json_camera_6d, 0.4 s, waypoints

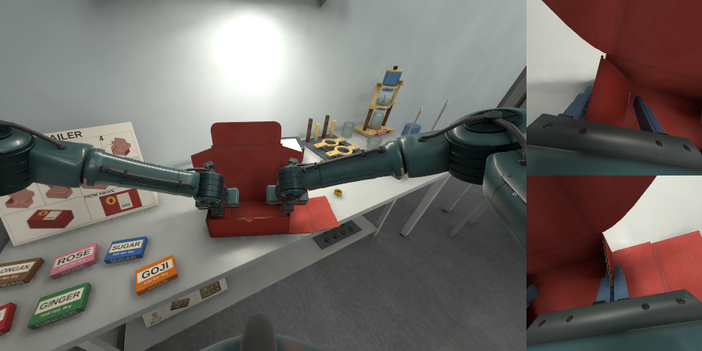R 65 91 624, 0 37 93, 100 -2 1, 3. L -128 96 618, -5 33 94, 100 -5 6, 71. Base. Camera 474, 0 -80 -60
{"right": {"position": [0.065, 0.091, 0.624], "rotation": [-0.020, -0.930, 0.366, 1.000, -0.019, 0.008], "gripper": 0.003}, "left": {"position": [-0.128, 0.096, 0.618], "rotation": [-0.066, -0.944, 0.323, 0.997, -0.048, 0.065], "gripper": 0.071}, "base": [0.000, 0.000, 0.000]}

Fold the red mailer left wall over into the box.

{"right": {"position": [0.065, 0.098, 0.627], "rotation": [-0.025, -0.925, 0.379, 1.000, -0.024, 0.007], "gripper": 0.000}, "left": {"position": [-0.142, 0.104, 0.624], "rotation": [-0.072, -0.948, 0.310, 0.997, -0.056, 0.060], "gripper": 0.019}, "base": [0.000, 0.000, 0.000]}
